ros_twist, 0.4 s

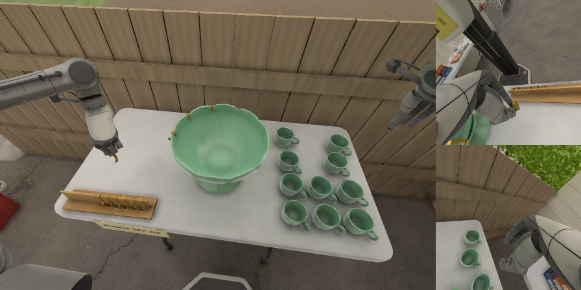R 584 -433 348, 2 1 -100, 63 -78 0, 34, tips 14 25 134, 25 76 136, 6 76 136, -11 77 131. L 479 391 227, 13 9 -99, 84 53 16, 1, tips 16 -37 134, 18 -60 136, 7 -49 68, -11 -47 61. Base. Head 7 50. Camera 131 9 727, 63 8 -77, 12 -99 0

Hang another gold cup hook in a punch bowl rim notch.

right_twist: {linear: {x: 0.000, y: 0.000, z: 0.000}, angular: {x: 0.00, y: 0.00, z: 0.00}}
right_gripper: {position: 0.034}
right_thumb: {thumb_x: 0.000, thumb_y: 0.000, thumb_z: 0.000}
right_index: {index_x: 0.000, index_y: 0.000, index_z: 0.000}
right_middle: {middle_x: 0.000, middle_y: 0.000, middle_z: 0.000}
right_ring: {ring_x: 0.000, ring_y: 0.000, ring_z: 0.000}
left_twist: {linear: {x: 0.166, y: -0.160, z: 0.093}, angular: {x: 0.01, y: -0.19, z: 0.96}}
left_gripper: {position: 0.000}
left_thumb: {thumb_x: 0.000, thumb_y: 0.000, thumb_z: 0.000}
left_index: {index_x: 0.000, index_y: 0.000, index_z: 0.000}
left_middle: {middle_x: 0.000, middle_y: 0.000, middle_z: 0.000}
left_ring: {ring_x: 0.000, ring_y: 0.000, ring_z: 0.000}
cmd_vel: {linear: {x: 0.000, y: 0.000}, angular: {z: 0.000}}
head: {pan: 0.00, tilt: 0.00}
